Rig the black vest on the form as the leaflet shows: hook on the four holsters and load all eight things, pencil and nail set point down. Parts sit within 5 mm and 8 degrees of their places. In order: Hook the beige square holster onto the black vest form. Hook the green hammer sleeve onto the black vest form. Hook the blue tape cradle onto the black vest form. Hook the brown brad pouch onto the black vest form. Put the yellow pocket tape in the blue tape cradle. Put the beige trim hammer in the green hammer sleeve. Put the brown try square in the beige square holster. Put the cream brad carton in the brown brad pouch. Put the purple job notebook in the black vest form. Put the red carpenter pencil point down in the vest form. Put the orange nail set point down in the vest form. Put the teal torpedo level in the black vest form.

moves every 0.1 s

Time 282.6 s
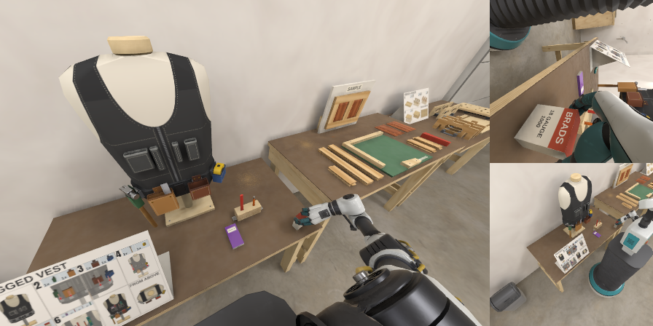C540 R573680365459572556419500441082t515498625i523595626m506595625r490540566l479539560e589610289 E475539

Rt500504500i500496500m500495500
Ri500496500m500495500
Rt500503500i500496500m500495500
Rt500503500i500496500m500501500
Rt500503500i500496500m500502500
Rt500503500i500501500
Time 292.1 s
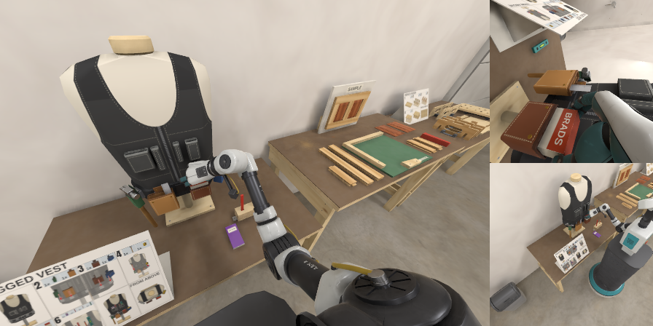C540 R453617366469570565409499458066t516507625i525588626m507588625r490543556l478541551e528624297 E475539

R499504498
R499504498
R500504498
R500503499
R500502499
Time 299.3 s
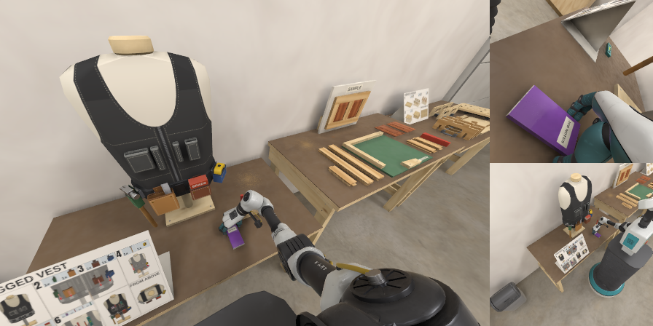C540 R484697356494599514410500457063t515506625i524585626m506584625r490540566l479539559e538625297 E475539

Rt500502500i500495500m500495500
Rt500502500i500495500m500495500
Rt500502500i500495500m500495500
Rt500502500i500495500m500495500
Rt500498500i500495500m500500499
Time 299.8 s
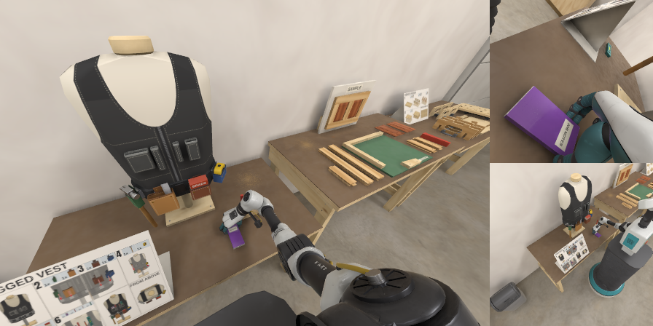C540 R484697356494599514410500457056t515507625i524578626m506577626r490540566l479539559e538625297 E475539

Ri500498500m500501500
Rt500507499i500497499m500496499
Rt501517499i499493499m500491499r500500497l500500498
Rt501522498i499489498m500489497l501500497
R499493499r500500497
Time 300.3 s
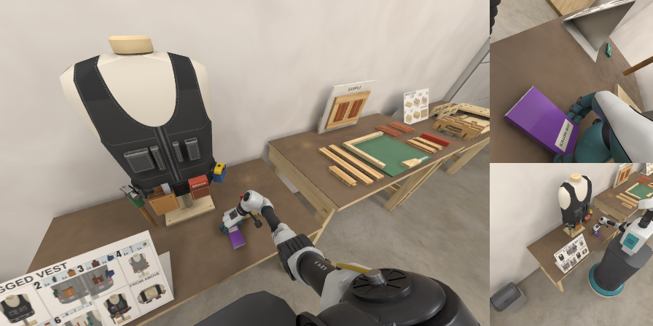C540 R484697356494599514410500457053t515508625i524576625m507576625r490540563l479539557e538625297 E475539

R499484499t501523497i499487498m499488497r500500497l501501497
R500474499501501500500r500500497
R501464497502501501500i499488498r500500497l500500498
R503455496505501502500r500500497l500500498
R506446495507501502500
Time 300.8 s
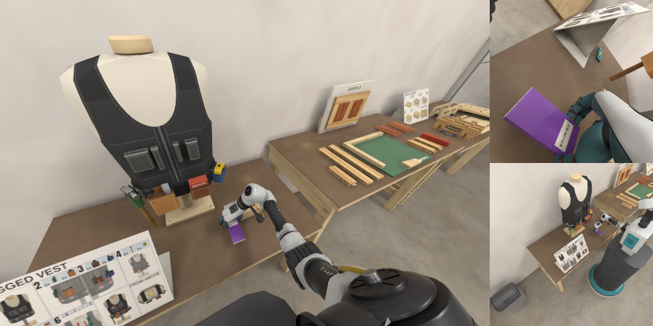C540 R485680356492598519409501459052t515508624i524576625m506575625r491540559l479540553e544628292 E475539

R509443495508501502500
R512442496509502502500r499501498l500501499
R514443498510502502500
R515444499511501501500
R516444499511501501500r500502499l500501499
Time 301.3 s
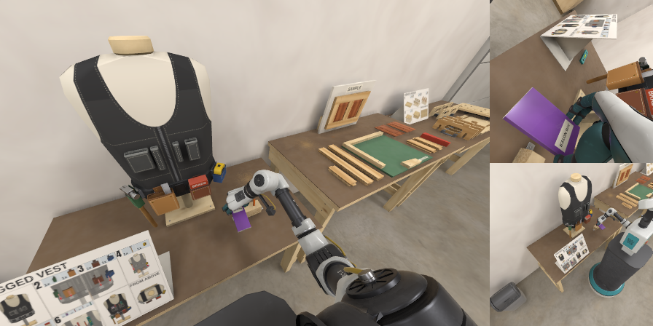C540 R492650356490592537408505462052t515508624i524576625m506575625r490541557l478541552e558627290 E475539

R516444498511502501500
R516447499511502501500
R515450499511501500500
R514456499510501500500
R511462499508501500500
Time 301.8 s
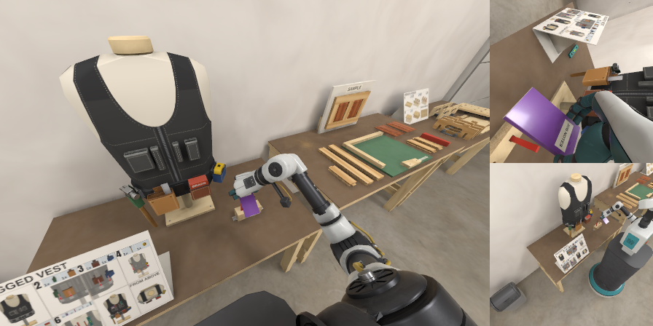C540 R500625356490583554407511466052t515508624i524576625m506575625r490543556l478542551e575617295 E475539

R507475499505501500500
R502487500
R500496500501500500500
hold
hold
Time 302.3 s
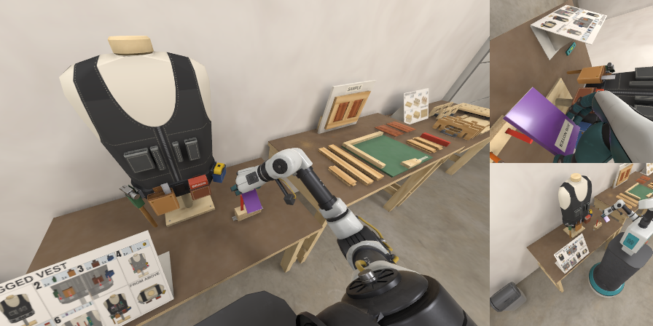C540 R502620356490581557406512467052t515508624i524576625m506575625r490543556l478542551e579613296 E475539

B500501500
B500508500
B500522500
B500537499
B501548499
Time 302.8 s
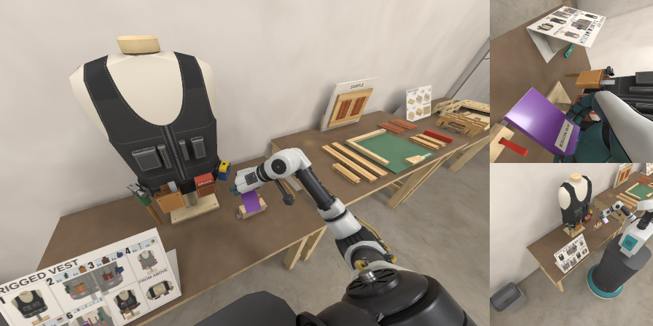C540 R500620355490582557406512467052t515508624i524576625m506575625r490543556l478542551e577614296 E475539

B501553499
B501553499
B500548499
B500537499
B500524499
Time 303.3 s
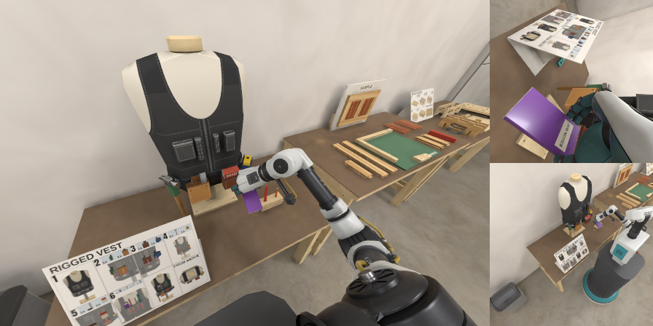C540 R503620357491581557406513467052t515508624i524576625m506575625r490543556l478542551e583613298 E475539

hold
hold
hold
hold
hold
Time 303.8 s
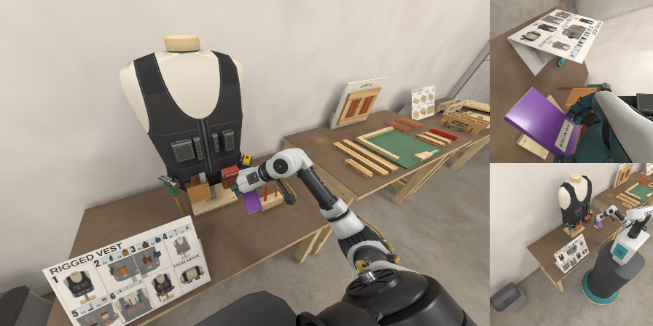C540 R501620356490581557406512467052t515508624i524576625m506575625r490543556l478542551e578613296 E475539

hold
Rt500523498
hold
hold
R493489500503499502500
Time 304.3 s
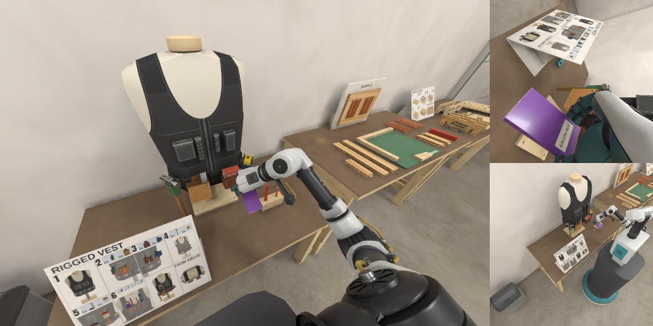C540 R502620356490581557406512467052t514508624i524575625m506575625r490543556l478542551e579613296 E475539

R484478500507497503500
R475468500512496505500
R470462501514495506500
R468457502515495508500
R467455502516495509500
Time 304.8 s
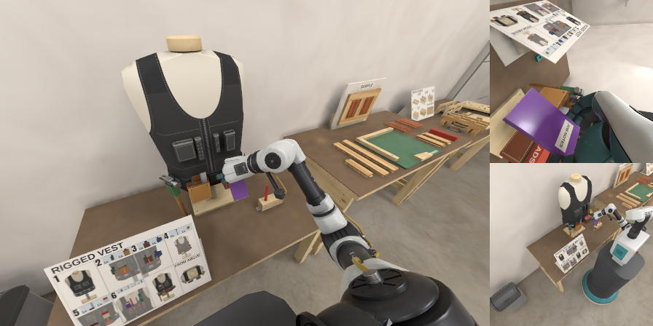C540 R487601358477565573408509462052t514508624i524575625m506575625r490543556l478542551e569615301 E475539

R467455502516496509500
R467455502516496510500
R467455502515496510500
R468455502515496510500
R468455502514497510500
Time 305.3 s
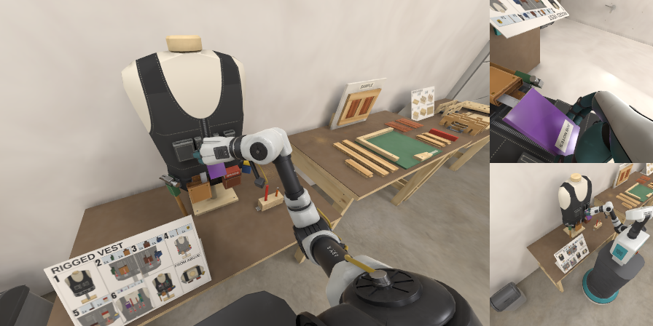C540 R470577360462537585410504457052t514508624i524575625m506575625r490543556l478542551e550617306 E475539

R467456502514497511500
R467456503514498511500
R467457504515498511500
R468462504516499511500
R471468505516499510500
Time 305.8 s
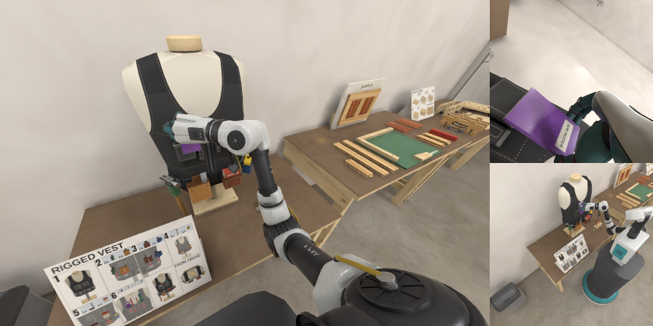C540 R453555363455506589411498455052t514508624i524575625m506575625r490543556l478542551e528616307 E475539

R478479505515500507500
R486488505514502505500t502524497
R492496504511502503500
R495499503509502501500
hold
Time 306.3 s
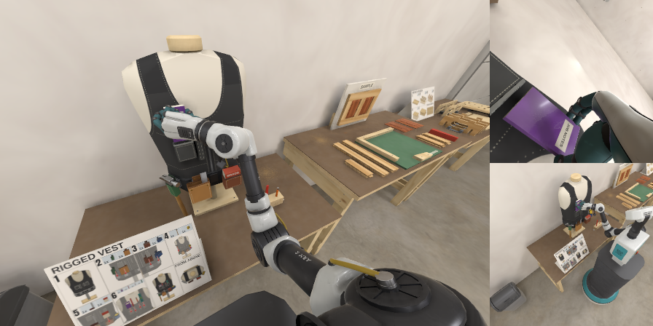C540 R447551366457485589410501457052t515508624i524576625m506575625r490543556l478542551e519618302 E475539

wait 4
R499498497
hold
hold
R499499498
hold
hold
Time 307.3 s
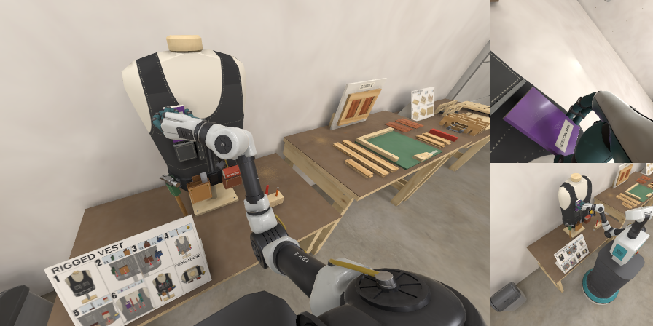C540 R447551366457485589410501457052t515508624i524576625m506575625r490543556l478542551e519618302 E475539

R499498499501499501500
R498498501
R497499502
R497499502501499500500
R497500501
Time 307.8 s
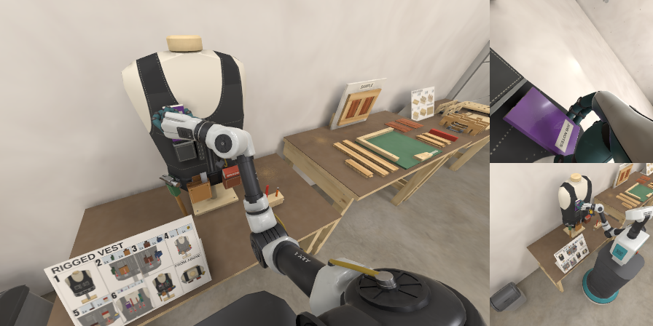C540 R446551367456483588410501455052t515508624i524576625m506575625r490543556l478542551e519618302 E475539

R498502501
R499502499
R500503498
R500502498
hold
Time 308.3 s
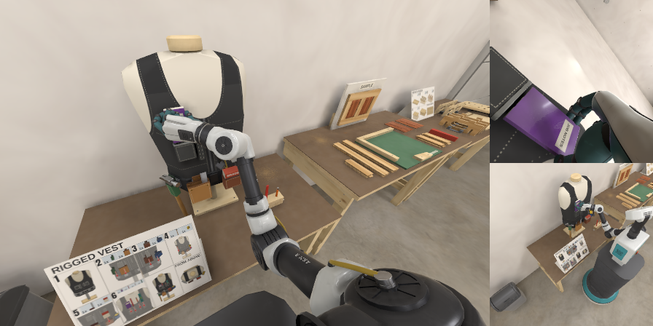C540 R446553368456483588410501455052t515508624i524576625m506575625r490543556l478542551e519619301 E475539

hold
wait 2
R499499498501500500500
R499501498
R499503498
R499503499
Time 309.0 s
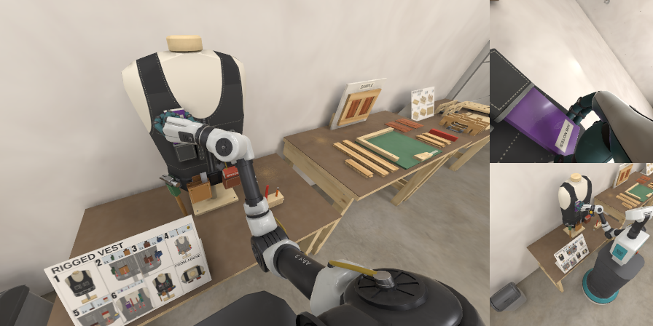C540 R446554368456482588410501455052t515508624i524576625m506575625r490543556l478542551e519620300 E475539

R499504499500500499500
R499504499
R499504499
R499504499499500500500
R499505499
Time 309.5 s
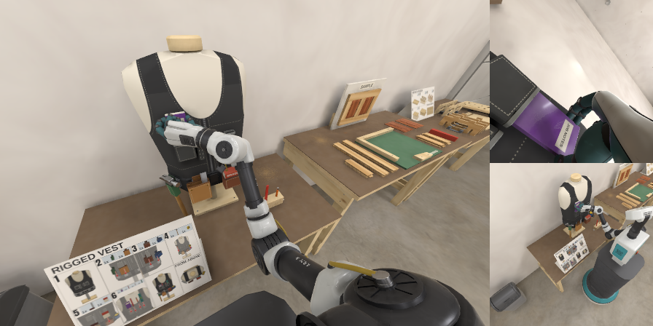C540 R446557368456484588411502455052t515508624i524576625m506575625r490543556l478542551e520621299 E475539

R499504499
R499504498499500499500
R499504498
R499504499
R499504499499500500500
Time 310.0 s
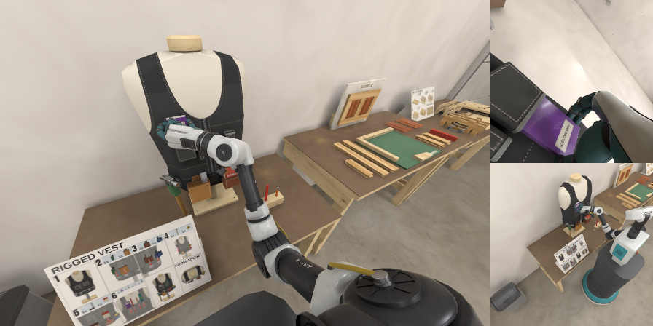C540 R446560368456485588411502455052t515508624i524576625m506575625r490543556l478542551e520622297 E475539

R499504499
R500504499t503523498m500488497
R500504499
R499504498
R499505498
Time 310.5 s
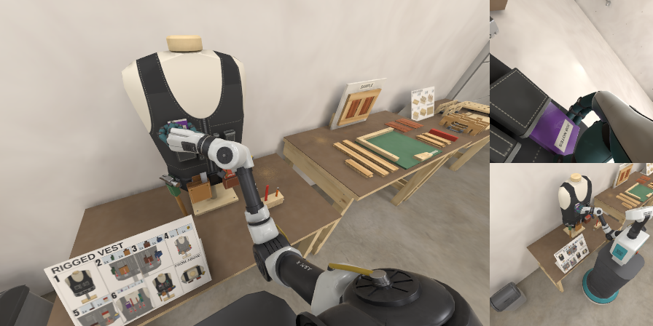C540 R446563368456486588411501455052t516507624i524575625m507575625r490543556l478542551e521623296 E475539

R499505498
R499504498t501524497
R499504498
R500504498
R500504498
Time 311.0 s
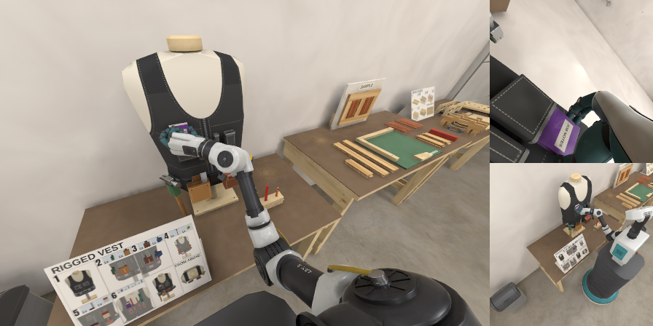C540 R446567368456486588411501455052t516508624i524575625m507575625r490543556l478542551e521624294 E475539

R499504499
R499505499
R499505498
R500504498
R499503498
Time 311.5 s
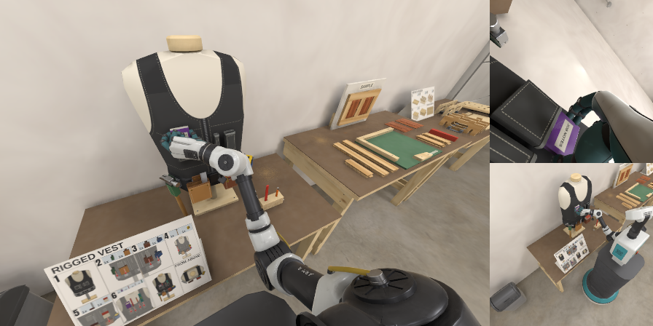C540 R446570368456486588411502455052t516508624i524575625m507575625r490543556l478542551e522626292 E475539

R499504499
R499505499t500524497
R500504498
hold
hold
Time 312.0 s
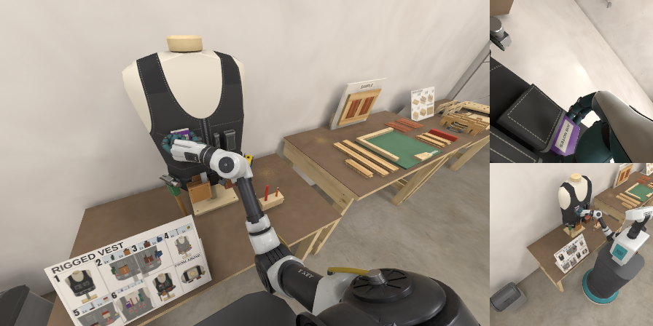C540 R446572369456486588411501455052t514508624i524575625m506575625r490543556l478542551e522627291 E475539

R499499499
hold
Rt501518499i499491499m500491498
Rt500506500i500497500m500497499
Rt500499500i500501500m500501500
Rt500497500i500503500m500503500
Rt500496500i500505500m500505500
Rt501491500i500514500m500515500r500500503l500499501
Rt501495500i500512500m500512500r500499504l501498505
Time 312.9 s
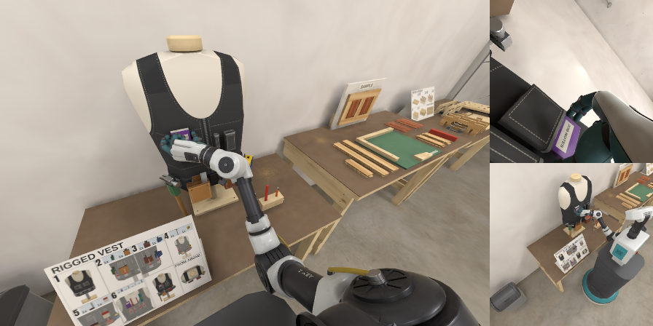C540 R446572369456486588411501455072t515499624i524587626m507587626r490542558l478541552e522627290 E475539

Rt501501500r500498507l500499504
Rt500505500i500501500l500499503
R500498498r500501503l500500502
Rr500500502
Rr500500502l501500502
R500499497
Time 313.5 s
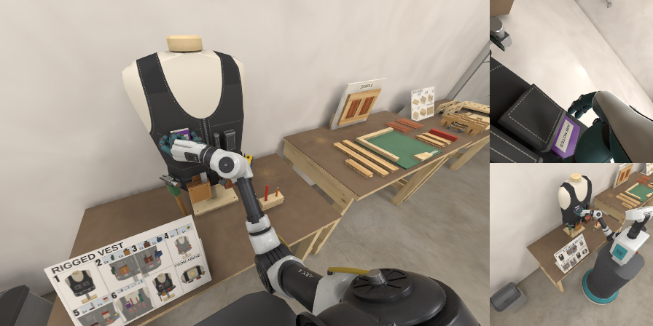C540 R446572368456486588411501455072t515503624i524590626m507590625r490541565l479540558e522627290 E475539

R502499492r500499501l500500502
R504500487
R506500484
R507501483
R507500483500500501500
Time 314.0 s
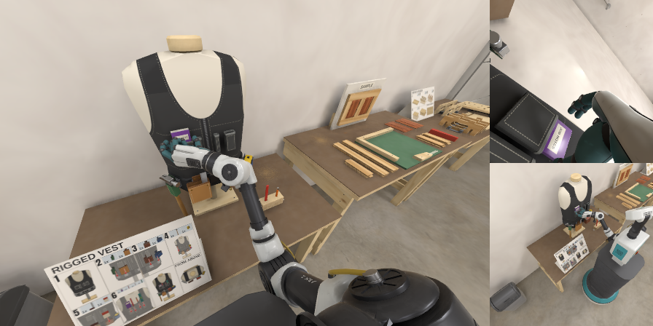C540 R449573362456486588411501455072t515503624i524590626m507590625r490540566l478540559e525629287 E475539

R506500485
R503499490
R501499495
hold
R499499499
hold
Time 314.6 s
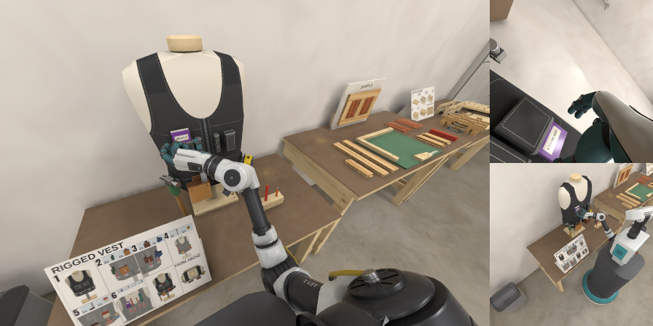C540 R450573359456485589410501455072t515503624i524590626m507590625r490540566l478540559e526631284 E475539

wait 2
Rt500498500i499503500m499494499
Rt500494500i496508500m498477491
Rt500489500i494512499m499458470
Rt500487499i493511498m501463456
Ri495507498
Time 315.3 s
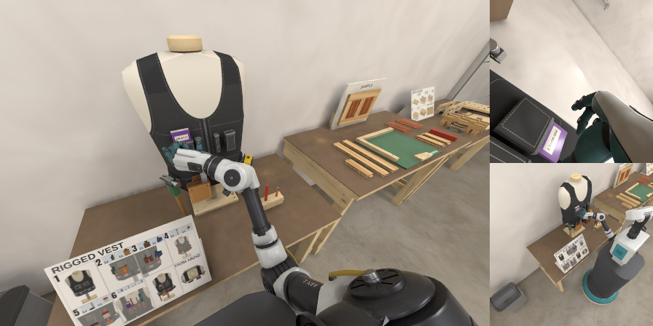C540 R450573359456485589410501455068t515492624i518603625m505548595r490540566l478540559e526631284 E475539

Rm501495483
Rm500498493
Rm500500495
hold
hold
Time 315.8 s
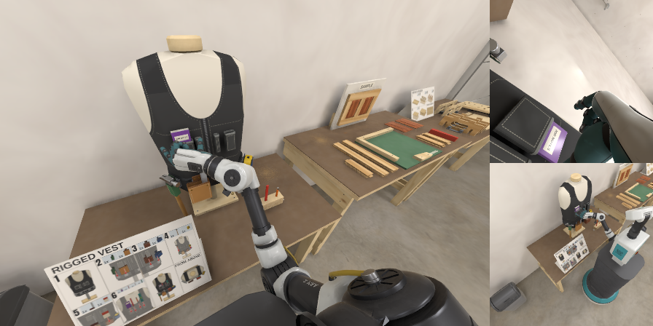C540 R450573359456485589410501455072t515488623i515606624m506544574r490540566l478540559e526631284 E475539

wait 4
R507506501499500499500t500514502i500485502
R516514503497499499500t500517502i500483502
R526523505496499498500t500514501i500485501
R531528507495499498500t500509500i500489500
R535531508494499497500t500509500i500489500
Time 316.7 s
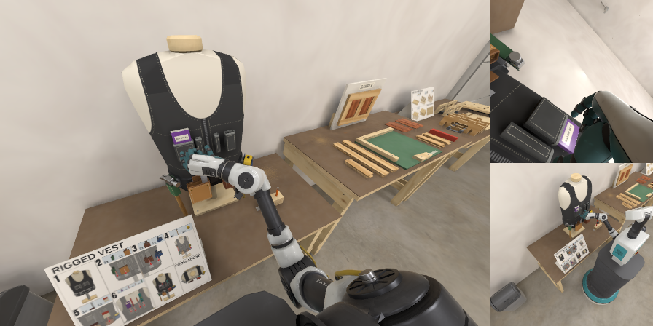C540 R460582362454492589411500454044t515506625i515586626m506544574r490540566l478540559e542632284 E475539

R537533508493499496500t500511500i500489500
R537533508493499495500t500510500i500496500
R537533509492500495500t500499500i500498500
R537533509492500495500t501505499i501490499m500500499r500500499l501500499
R538533509492500495500t500501499i500497499m499500500r500501500l501499500
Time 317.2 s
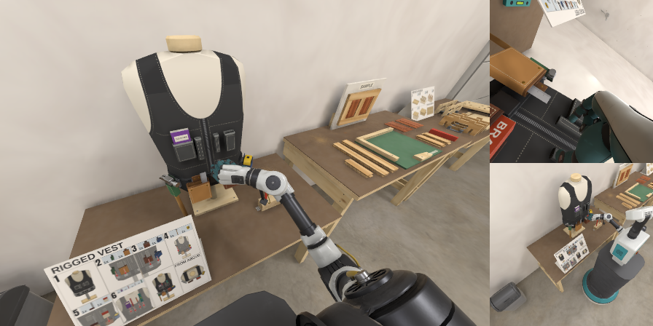C540 R480601367452508588412501452029t515515625i515574626m506544574r490540566l478540559e568627283 E475539

R538533509491501494500t501511498i501490498m500500499r500501499l500500499
R538532509491501494500t500501500i500504500m500500501r500500501l500500501
R538532508491501494500i499504501l500500501
R539533508491501494500
R538531508491502494500
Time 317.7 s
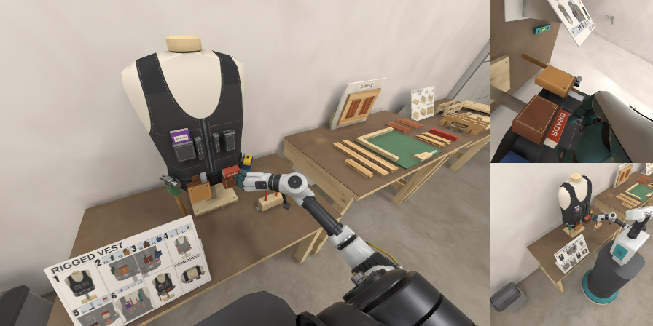C540 R501620372455527585412502453024t515519624i515574625m506543574r490540566l479539560e585618281 E475539

R538531508490502494500
R538532508490502494500
R539532508491502494500
R539531509491502495500
R537530508490502496500
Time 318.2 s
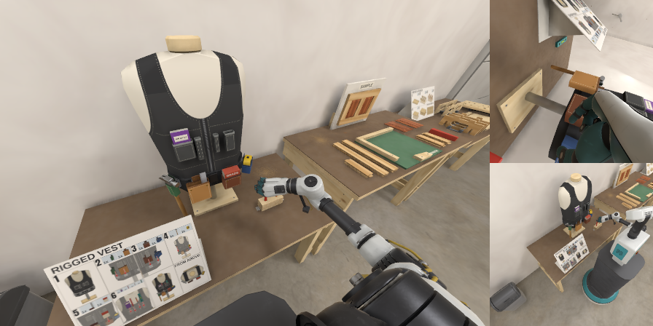C540 R522638376461545580411503455025t515519624i515575626m506543574r490540566l479539560e594611281 E475539

R532526507491502497500
R528523507492502497500
R520518506493502498500
R513513505494501500500
R506507503
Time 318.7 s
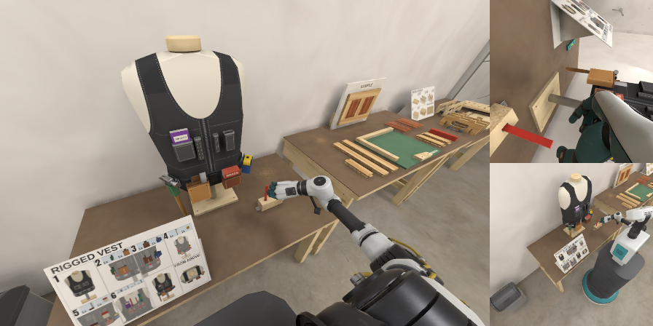C540 R535650380464557574410500457025t515519624i515575626m506543574r490540566l479539560e592611283 E475539

hold
hold
hold
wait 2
R500499501
hold
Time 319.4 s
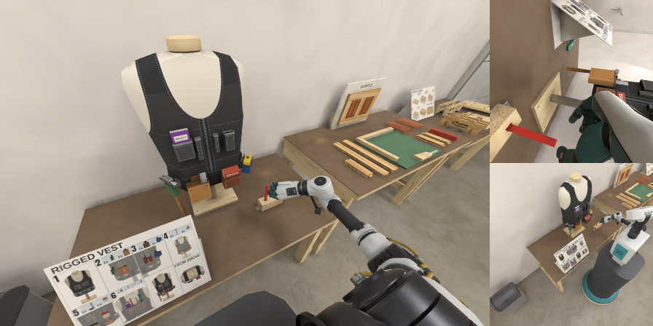C540 R536651380464558573410499457025t515519624i515575626m506543574r490540566l479539560e592611283 E475539

hold
hold
R494506509t500502500i500497500
R490513519t500509499i501491499m500500498r500500498l500500499
R487517524t500503500i500497500m500500499r499500500l501500500
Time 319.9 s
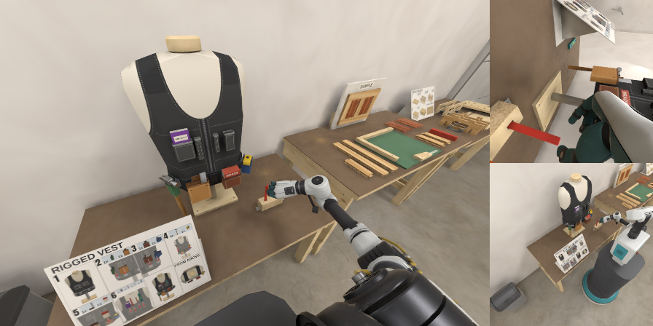C540 R534654384464558573410499457020t515522624i515571625m506543574r490540566l479539559e586614287 E475539

R487517524t501510498i501491498m500500499r500500498l500500499
R489515519t500500501i499500500m500500501r500500501l500500501
R493510514t500504499i500494499m500500501r500500499l500500499
R496504506t499497501i499503501r500500501l500500501
R498500501
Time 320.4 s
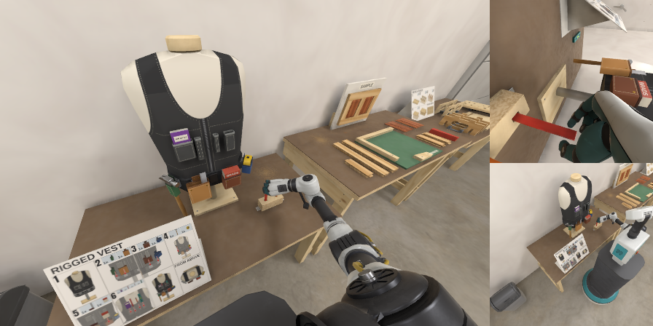C540 R530661393464558573410499457012t515528624i515566625m506543574r490540565l479539559e574617295 E475539

hold
hold
R500498499t500499500
hold
R500498499
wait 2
R500498498t500505500i500495500
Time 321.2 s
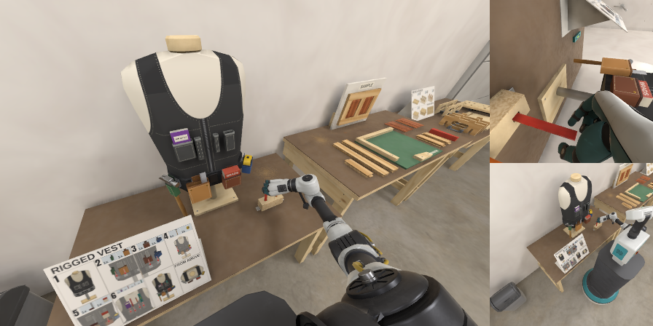C540 R530661393464558573410499457016t515525624i515569625m506543574r490540566l478539560e573617295 E475539

hold
Rt500505500i500494500
Rt500504500i501494500
Rt500504500i501494500
Rt500504500i501494500
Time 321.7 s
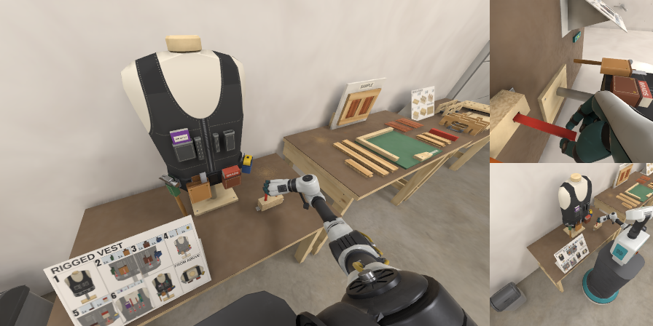C540 R530661393464558573410499457005t515532624i516560626m506543574r490540566l478539560e574617295 E475539

Rt500502500
Rt500504499i500495498l501500499
Rt501509497i501491496m500500497r500500497l501500497
Rt501513496i502489496
Rm500500497r500500497l501500497
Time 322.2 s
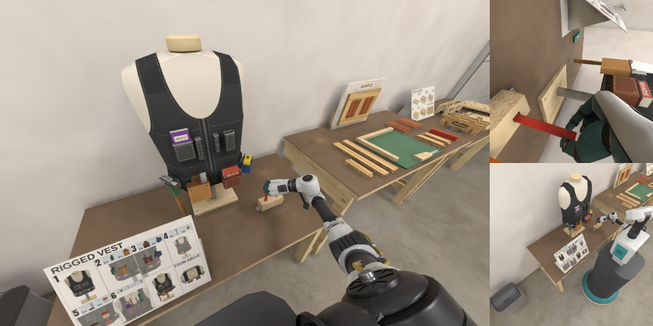C540 R530661393464558573410499457003t515533624i516558625m506544571r490540563l479539557e574617295 E475539

R499497499i502489496m500500497r500500497l501500497
Ri502488496m500500497r500500497
R500496499m500500497r500500497l500500498
R500493499m500500497r500500497l500500498
R499487499
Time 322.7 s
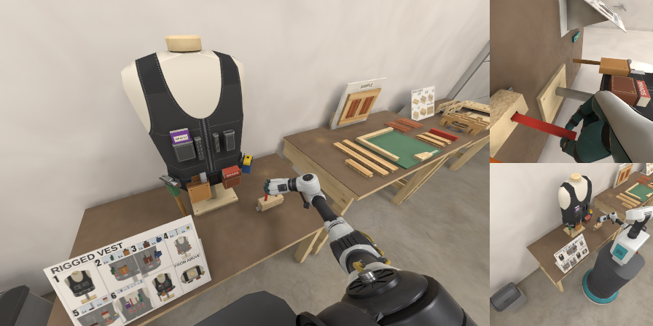C540 R530659393464558573410499457003t515533624i517558625m506544567r491540559l479539553e574617295 E475539

R499482499m500500497r500501498l500501498
R499479500
R499473500
R498465499499499500500m500501498r499501499l500501499
R496457498498498499500
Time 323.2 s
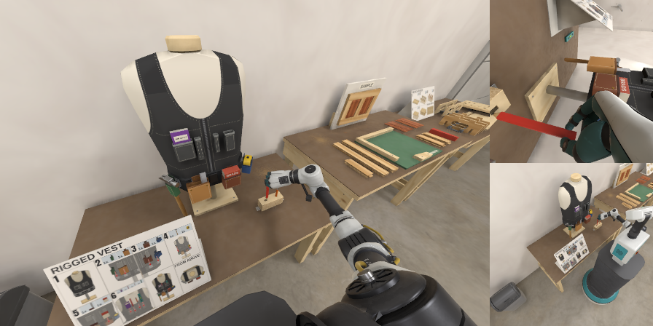C540 R529646393464559572410499456003t515533624i517558625m506544564r490541557l479541551e579614295 E475539

R491451496497495498500
R486446495497494497500t502512496r500502499l500501500
R483447493496494496500
R479447491497495497500
R477449490497495497500
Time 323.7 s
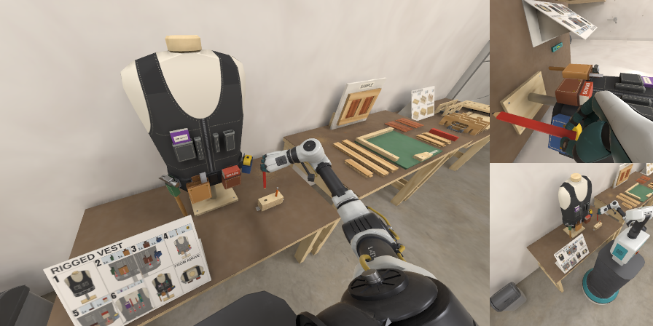C540 R521620390461565566414501448003t515533624i517558625m506545563r490543556l478542551e582606302 E475539

R475450489497496497500
R474450489497497498500
R474452488498497498500
R473452487
R471452487498499499500
